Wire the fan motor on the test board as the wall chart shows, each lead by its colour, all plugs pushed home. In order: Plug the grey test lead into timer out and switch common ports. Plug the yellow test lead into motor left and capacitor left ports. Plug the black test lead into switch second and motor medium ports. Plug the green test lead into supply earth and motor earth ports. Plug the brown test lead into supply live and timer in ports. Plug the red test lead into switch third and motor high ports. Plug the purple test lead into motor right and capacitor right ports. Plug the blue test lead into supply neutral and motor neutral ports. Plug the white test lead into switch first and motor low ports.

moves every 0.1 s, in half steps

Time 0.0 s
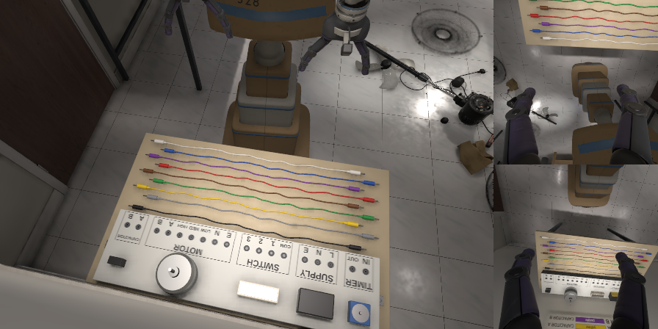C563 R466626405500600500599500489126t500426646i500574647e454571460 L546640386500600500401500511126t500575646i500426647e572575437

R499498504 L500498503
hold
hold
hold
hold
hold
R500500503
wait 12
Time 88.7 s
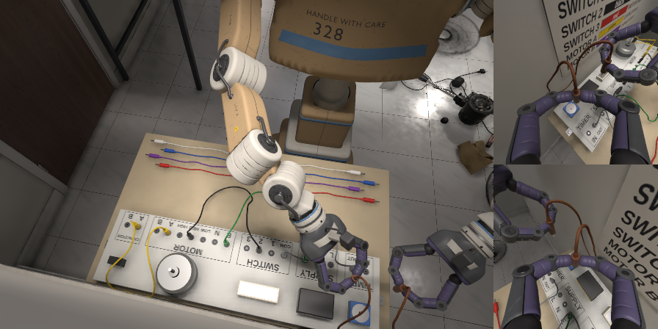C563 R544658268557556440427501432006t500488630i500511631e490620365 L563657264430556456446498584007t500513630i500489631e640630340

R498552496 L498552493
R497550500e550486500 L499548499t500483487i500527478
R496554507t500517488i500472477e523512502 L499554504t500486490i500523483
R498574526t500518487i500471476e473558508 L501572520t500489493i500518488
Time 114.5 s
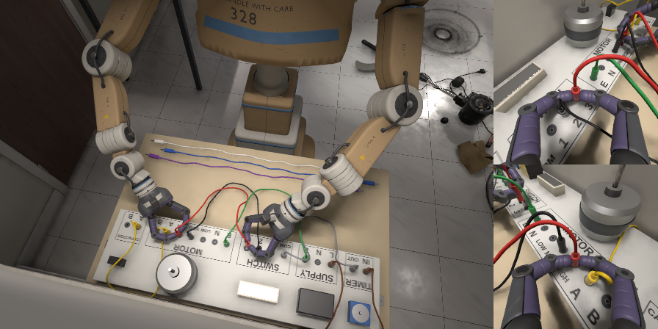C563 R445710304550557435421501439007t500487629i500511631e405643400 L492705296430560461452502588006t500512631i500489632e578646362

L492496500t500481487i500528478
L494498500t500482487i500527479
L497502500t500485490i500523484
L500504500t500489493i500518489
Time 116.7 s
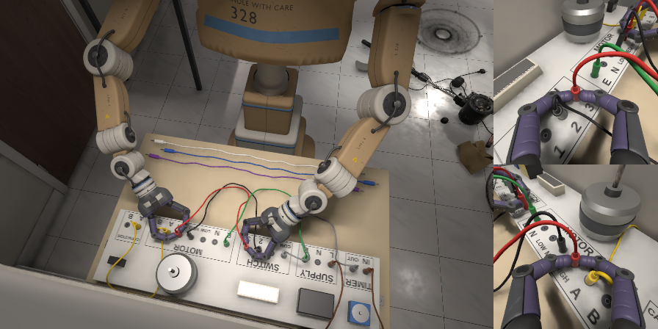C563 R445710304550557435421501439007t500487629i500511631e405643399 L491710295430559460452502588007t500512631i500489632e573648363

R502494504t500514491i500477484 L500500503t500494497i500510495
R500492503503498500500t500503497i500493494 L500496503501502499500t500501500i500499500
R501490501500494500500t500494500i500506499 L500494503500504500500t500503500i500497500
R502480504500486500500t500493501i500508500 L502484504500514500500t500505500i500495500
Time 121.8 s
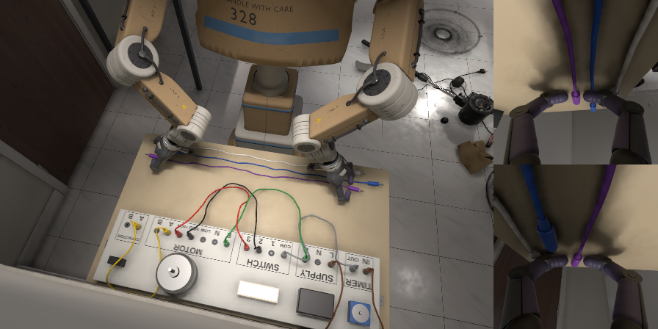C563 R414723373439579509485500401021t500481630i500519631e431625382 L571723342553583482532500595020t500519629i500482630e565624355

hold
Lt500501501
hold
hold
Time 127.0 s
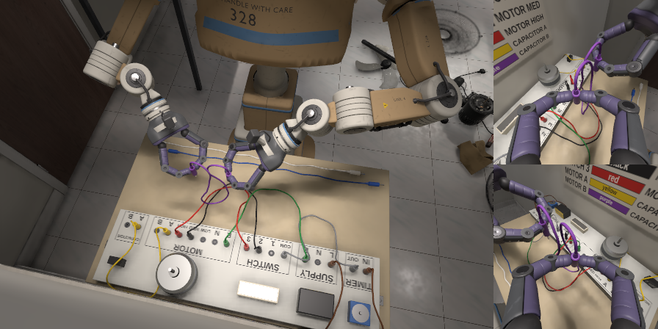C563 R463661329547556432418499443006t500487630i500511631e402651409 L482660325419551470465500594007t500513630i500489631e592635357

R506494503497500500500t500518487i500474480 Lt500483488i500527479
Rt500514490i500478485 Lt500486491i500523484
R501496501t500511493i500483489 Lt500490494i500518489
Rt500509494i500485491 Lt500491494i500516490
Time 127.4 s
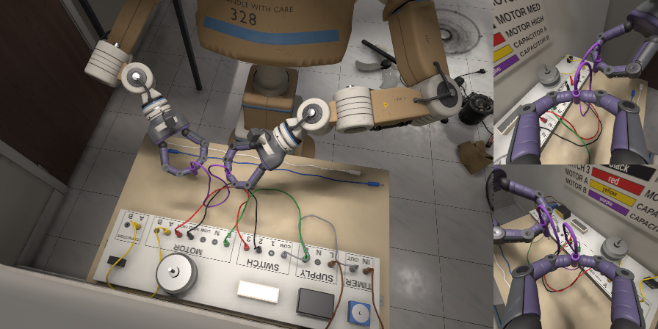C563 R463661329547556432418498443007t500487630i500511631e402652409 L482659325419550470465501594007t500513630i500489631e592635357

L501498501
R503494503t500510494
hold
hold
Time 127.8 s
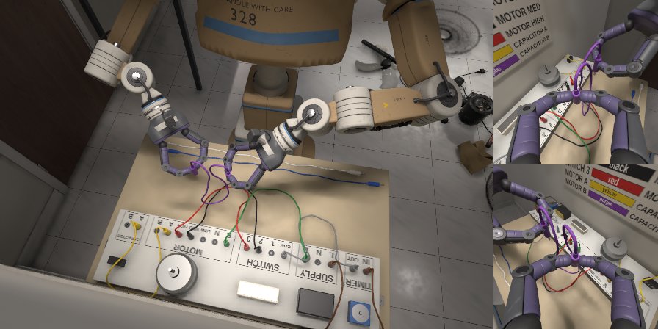C563 R463660329547556432418498443007t500487630i500510631e402651409 L482660325419550469465501594007t500513630i500489631e592636357

hold
hold
hold
B500499500
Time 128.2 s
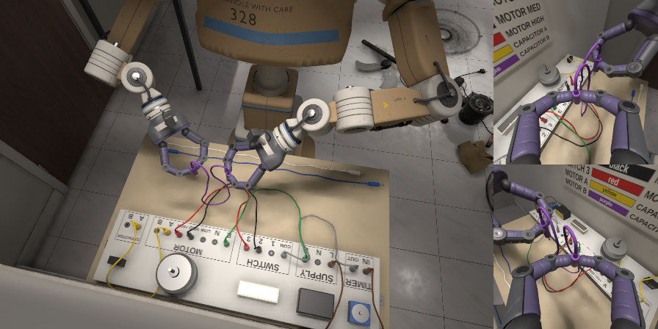C563 R463660329547556432418498443007t500487630i500510631e402651409 L482660325419550469465501594007t500513630i500489631e592636357

B501493500
B502481500
B503468500
B504457500
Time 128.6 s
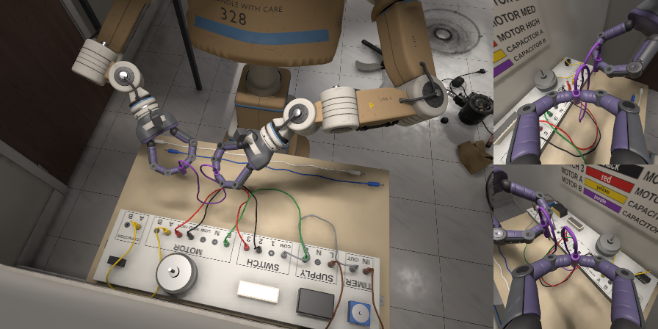C563 R453660330547556432418498443007t500487630i500510631e394651410 L472660326419550470465501594007t500513630i500489631e584635358

B505447500
B505442500
B506439499
B506441499
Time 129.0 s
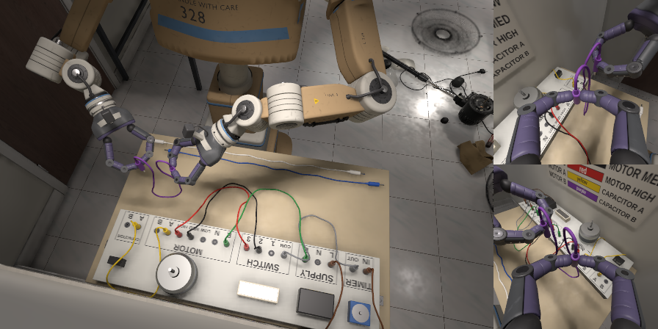C563 R427660332547556431418498443007t500487630i500510631e369651412 L446659329419550470465501594007t500513630i500489631e559636361

B505450500
B504458500
B503470500
B501485500
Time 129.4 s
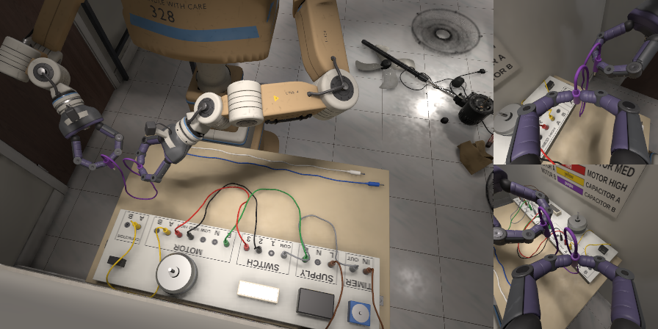C563 R411661334547556432418499443007t500487630i500510631e351651414 L430660330419550469465501594007t500513630i500489631e542636363

hold
hold
hold
hold
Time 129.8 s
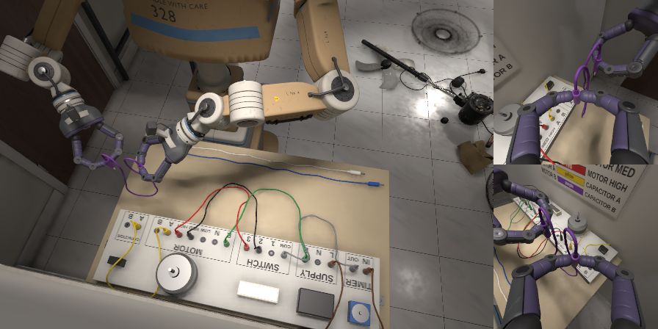C563 R411660334547556432418498443007t500487630i500510631e350651414 L430659330419550470465501594007t500513630i500489631e540636363

hold
hold
hold
hold
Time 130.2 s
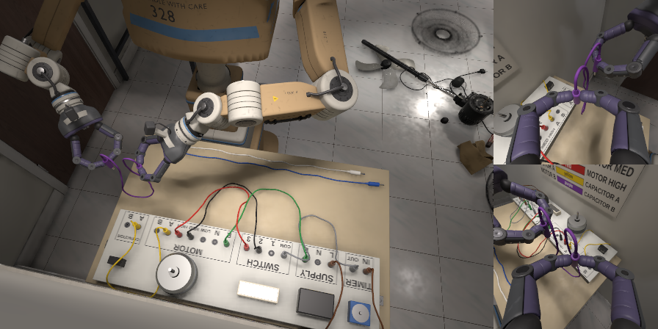C563 R411660334547556432418498443007t500487630i500510631e350651414 L430660330419550470465501594007t500513630i500489631e540636363

hold
hold
hold
hold
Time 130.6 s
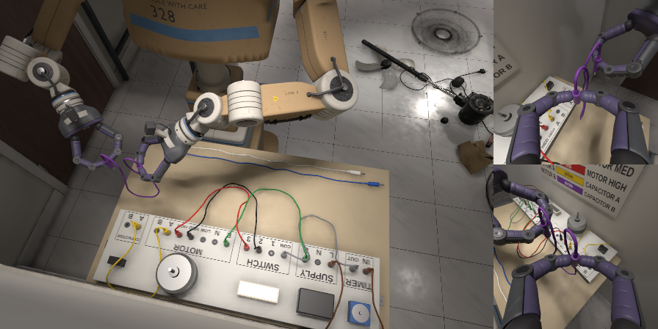C563 R411660334547556432418498443007t500487630i500510631e350651414 L430660330419550470465501594007t500513630i500489631e540636363

R496466469e497466470 L495466468e474492492
R488438434e498432446 L486436433e450480486
R481434414t500511493i500484490 L483434416t500489494i500517489e443460482
R480448413t500513491i500481487 L483450413
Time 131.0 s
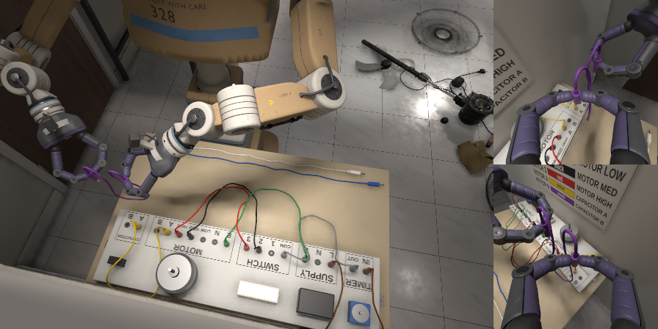C563 R408650319547556432418499442007t500487630i500510631e350641406 L427649315419550470466500594007t500513630i500489631e532631360

R480466407t500515490i500478485 L484466406t500488492i500520487
R481492406t500516488i500476482 L482492404t500486490i500522484e423452494
R483524419t500518487i500474480 L483524419t500484489i500525481
R485550437t500520485i500471477 L486552438500498500500t500482487i500527478
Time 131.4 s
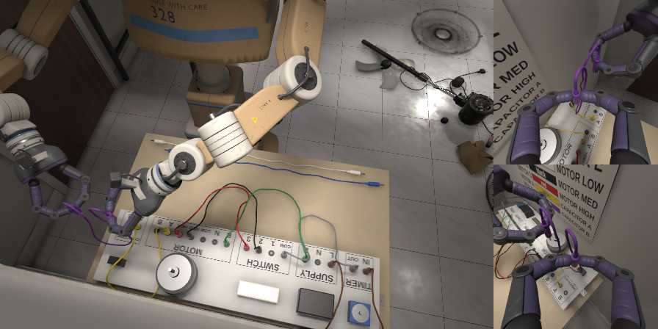C563 R404652300548556432419499442006t500487630i500511631e357631397 L423651296419550471466499594007t500513630i500489631e518621359

R490564455 L493564455t500481486i500529476
R495570479 L499570477
R500576494t500519485 L504574493
R505586513 L508580512496498499500e468532517
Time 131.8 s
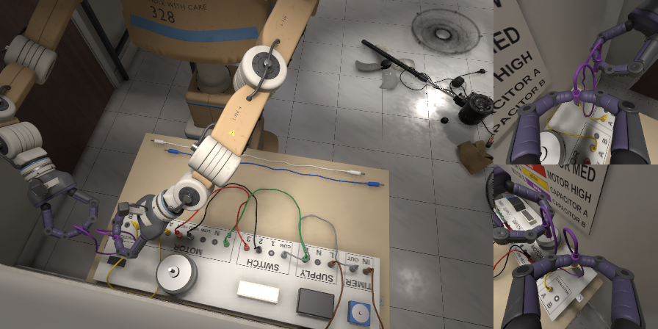C563 R403668295547556432418499442006t500487630i500511631e361635396 L422667291419550471466500594007t500513630i500489631e502618363

R507596531t500518487i500473479 L508592535e514570508
R512590546 L513592550500498500500t500483488i500526480e554610509
R515582555t500514490i500478484 L522580556t500487491i500521485
R515572555t500511493i500482489 L523568557t500486490i500522484
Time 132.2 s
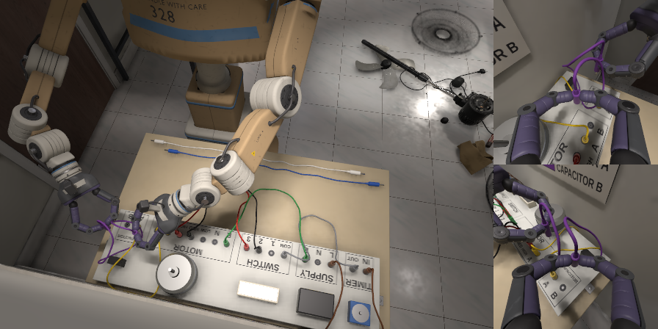C563 R405687304547556432418498443006t500487630i500511631e360649405 L424687300419551470465500594007t500513630i500489631e511639366

R512568555t500510494i500484490 L516566559t500487491i500521485
R509556544 L509552546t500489493i500519488
R505530527 L505528530t500491494i500516490
R505512513 L503512514
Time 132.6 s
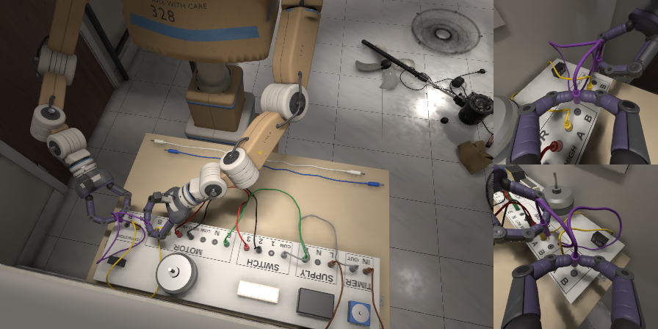C563 R406697312547556431418498443006t500487630i500511631e359658413 L426697308419550470465501594007t500513630i500489631e517652372

R503502506
hold
hold
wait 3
L504494504
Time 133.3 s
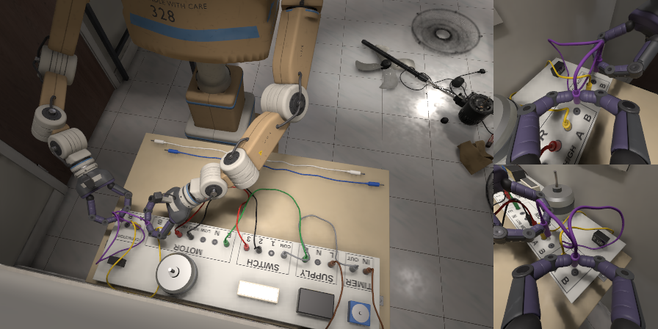C563 R406698312547556431418498443006t500487630i500511631e359658414 L426697308419550470465500594007t500513630i500490631e517653372

hold
hold
R502500504 L502498504
R500512503503500503500 L504512504500500494500
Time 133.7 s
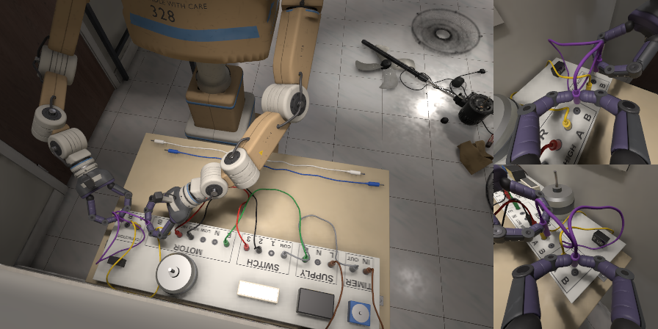C563 R406698312547556431418498443006t500487630i500511631e359658414 L426697308419550470465500594007t500513630i500490631e517653372

R496526502506500505500 L507524504500500492500
R497526500 L507524501500500494500
R500520503 L504520501500500497500
R502516504 L503514503
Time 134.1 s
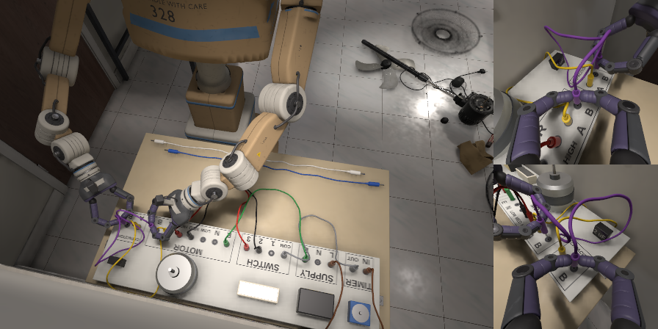C563 R406704312546559433418498442006t500487630i500511631e360658413 L427702308421554470465502594007t500513630i500490631e515652372

R502512504 L503510506
R503508503 L503508506
R501506501 L502508504
hold
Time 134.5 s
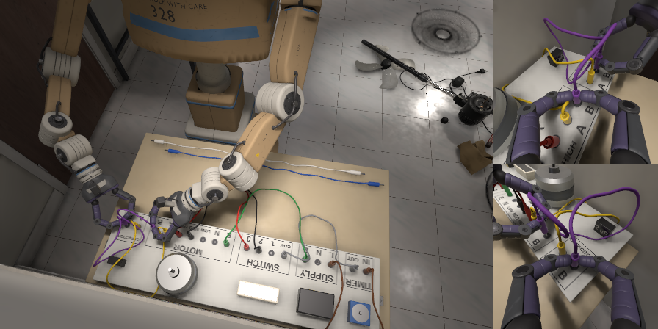C563 R406707312546558433418498443007t500487630i500511631e361659413 L427705308421554470465502594007t500513630i500490631e514652372

Rt500511493i500482489
Rt500513492i500480487 L504498504t500489493i500517489
Rt500515490i500477484 Lt500490494
R503500503t500518488i500473480 Lt500488493i500519488
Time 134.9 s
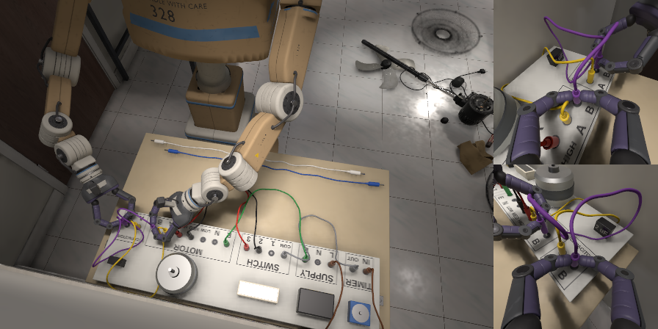C563 R406707312546559433418498443006t500487630i500511631e361659413 L427705308421554470465502594007t500513630i500489631e514652372

R502504504t500519486i500471477 L504504504t500486491i500522485
R502510504t500520485i500470476 L504510504t500484490i500524483
R499516504 L506514505t500483488i500526480
R499520504501500501500 L506518505t500481486i500529477
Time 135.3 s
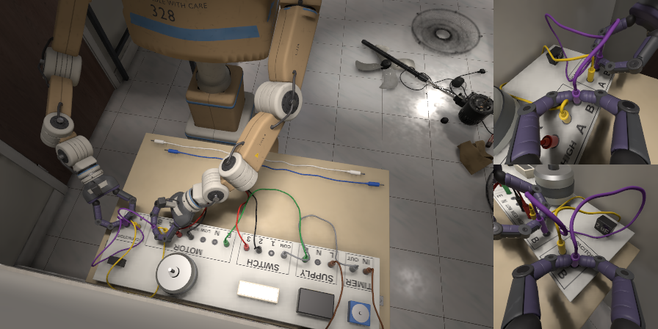C563 R406708312546558433418498443006t500487630i500511631e362659413 L427707308421554470465502594007t500513630i500489631e513651372

R500518506 L504518504t500480485i500530475
R499522507 L507522504i500530476
R497528506 L507526504
R499530504 L507528504
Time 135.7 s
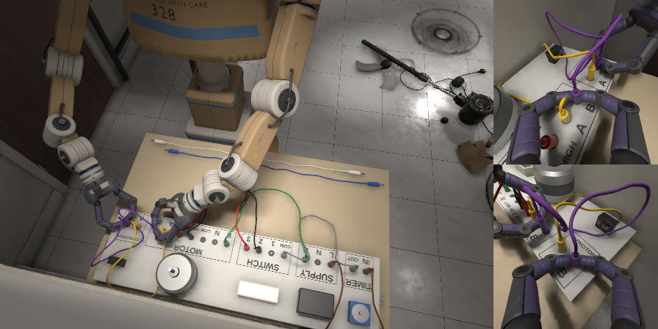C563 R406710312546558433418498442006t500487630i500511631e363659413 L427708308421553470466502594007t500513630i500489631e510650372

L509526505
hold
hold
L507506504t500482487i500527478
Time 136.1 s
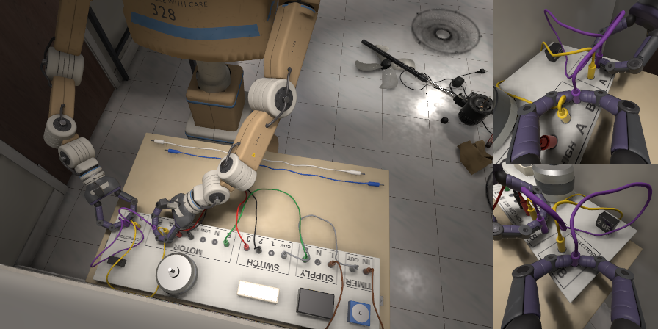C563 R406710312546558432418498443007t500487630i500511631e363659412 L427709308421553470466503594007t500513630i500489631e509649372

L506496503t500491493i500516489
L504494504t500501498i500500497
Lt500505500i500494499
L503496503t500505500i500493499
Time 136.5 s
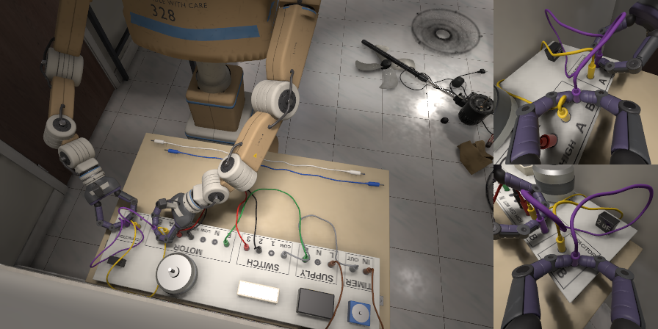C563 R406710312546558433418498442007t500487630i500511631e363660413 L427709308422554470465502594009t500514629i500488630e511651372

L501494501t500505501i500492501
L500486500500500500500t500502500
L500478500501500499500i500496500
L500474500504500498500t500499500
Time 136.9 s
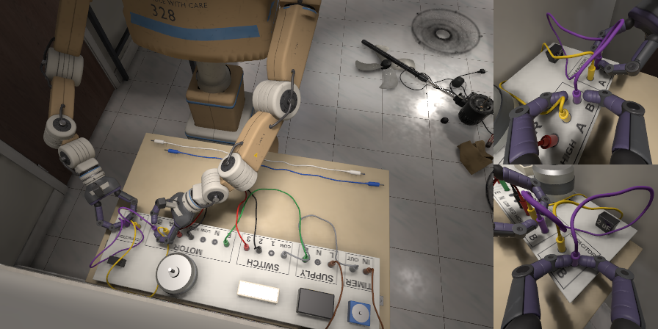C563 R406710312546558433418498442007t500487630i500511631e363660413 L427707308422555470465502594021t500518630i500481631e512651372

L499476501i500499500
L499484501
Li500502500
hold
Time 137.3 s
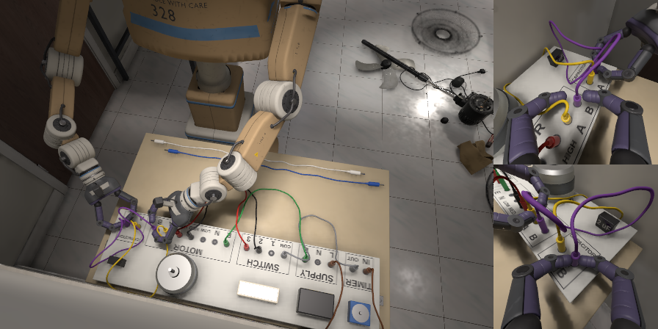C563 R406710312546558433418498442007t500487630i500511631e363660413 L427704308422556471465500594020t500517630i500480631e513650371

Li500503499
hold
Li500503499
L500498503
L499500501
Li500502500
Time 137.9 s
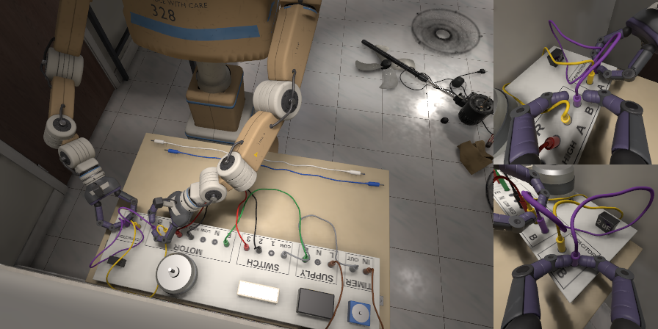C563 R406710312546558433418498442007t500487630i500511631e363660413 L426704308422556471466500594018t500517630i500483630e512650371

hold
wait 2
L501496501500498500500t500496500i500506500
Li500505500
Lt500496500i500505500
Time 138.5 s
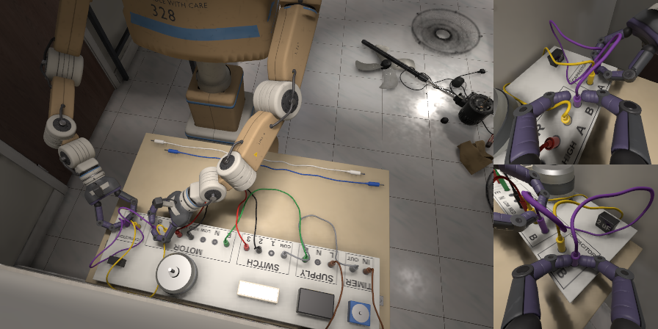C563 R406710312546558433418498442007t500487630i500511631e363660413 L426704308422556471465500594011t500514630i500487631e512650371

Lt500496500i500506499
Li500506499
Lt500497500i500506499
L503498503t500496500i500506500
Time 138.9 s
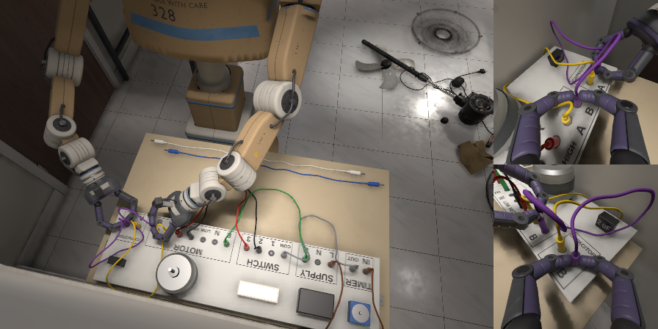C563 R406710312546558433418498442007t500487630i500511631e363660413 L426704308422556471465500594002t500511630i500492631e512650371

L503500503t500496500i500505500
L503502503t500500499i500506499
L504504504t500496497i500508495
Lt500495497
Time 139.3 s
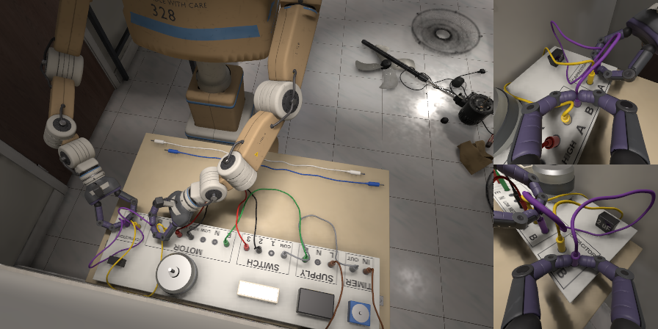C563 R406710312546558432418498442007t500487630i500511631e363660413 L427704308422555470465500594000t500511631i500494632e513650372

hold
Lt500494497i500508495
Li500509494
Lt500494496i500510494
L503506503
L503508503t500493496i500512493
hold
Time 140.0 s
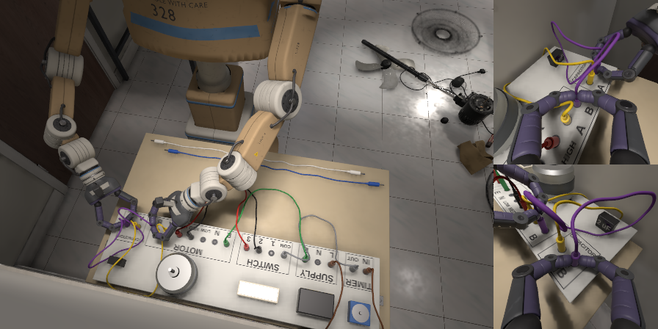C563 R406710312546558432418498443007t500487630i500511631e363660413 L427704308422555470465500594000t500510630i500493632e512650372

L503510503t500492495i500513492
L504512501t500491495i500514491
L506514503
Lt500490494i500515490
hold
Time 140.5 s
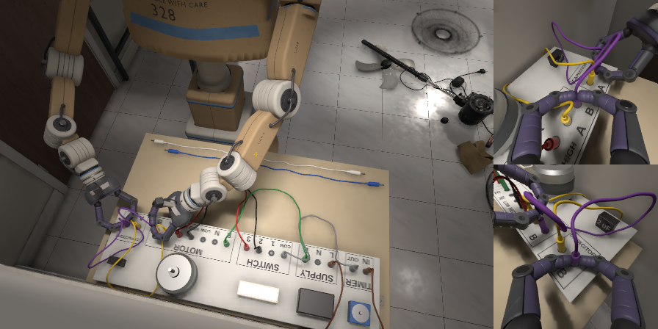C563 R406710312546558432418498443007t500487630i500511631e363660413 L426704308422555470465500594000t500510630i500493631e512650371

Li500517489
Lt500489493i500518488
R499518507t500516490i500476483
R499506504t500506497i500490495 L504504504t500494495i500511492
R500496503t500499500i500501500 L504496504t500502499i500498497
R500494503t500497500i500503500 L503494503500502497500t500509501i500489499
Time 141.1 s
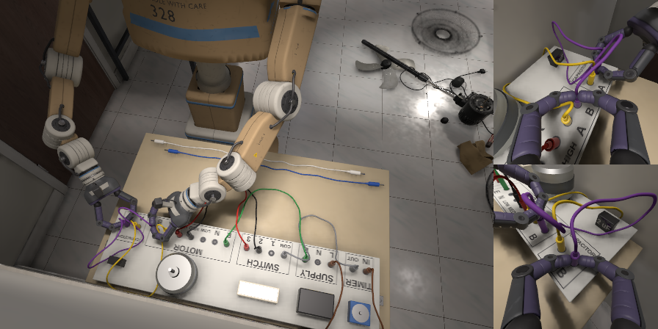C563 R406710312545559433418498443008t500486630i500511631e363659413 L426704307422556471465500594001t500511629i500493630e512650372

R502492504t500495500i500506500 L504492504500506500500t500510502i500487500
R500482506t500492500i500509500 L502484507500514500500t500509501i500487501
R500472508t500495500i500506500 L500474508500522500500t500503499i500491500e451420471
R498466511t500499500 L505464510500526500500t500500499i500497500
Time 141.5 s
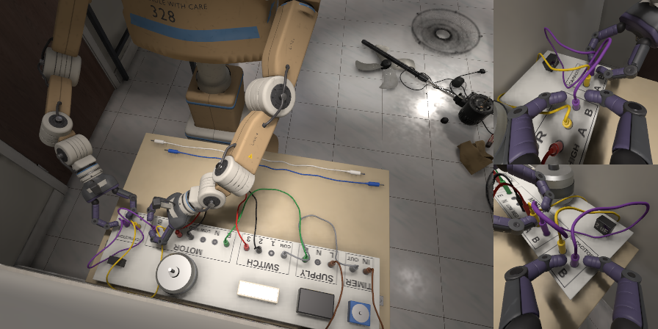C563 R405706313545559433418498443022t500479630i500519631e361660414 L426701308419556481477500597025t500520630i500479630e507641368

R493464513 L516454501497522500500i500501500
R492460514 L516450504499524499500i500503500e494464489
R492448520e473486505 L519444515501526499500e515468484
R487434526 L528436520503526497500e522460479
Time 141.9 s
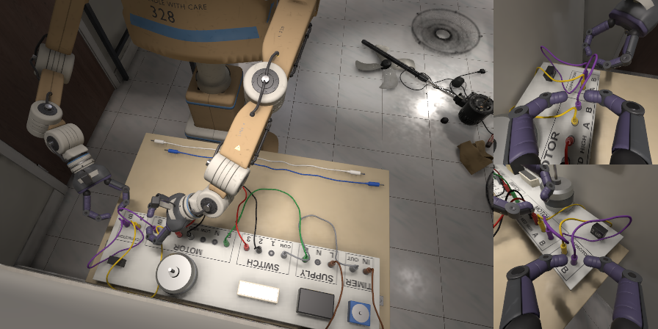C563 R403697316545559433418498443021t500481630i500519631e356658416 L429690308417556495495501600022t500519630i500481630e505630364

R487440526503490511500 L548438525500518489500
R490458523507480522500 L571444533496512477500
R492468520510476531500 L592452536495510470500
R492468523510474536500 L606468538493510466500
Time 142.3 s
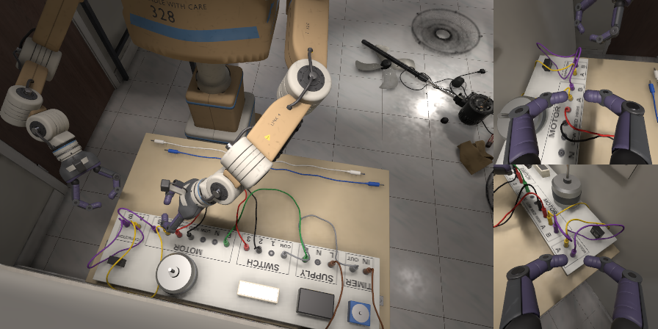C563 R400688321542569442428487432021t500481630i500519631e351651413 L444680313428570500503504600021t500519630i500481630e524624359

R492472520508478529500 L590482532493510472500
R495484512505488515500 L546492518498506485500
hold
hold
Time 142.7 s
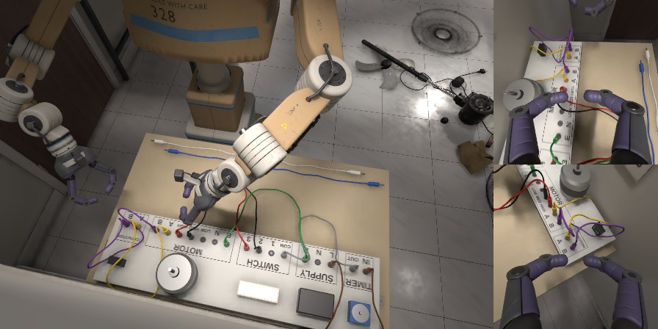C563 R399686323539575447435481426021t500481630i500519631e350645408 L453679316436577501507505600021t500519630i500481630e533621358

L500498506
hold
L503498506
hold
hold
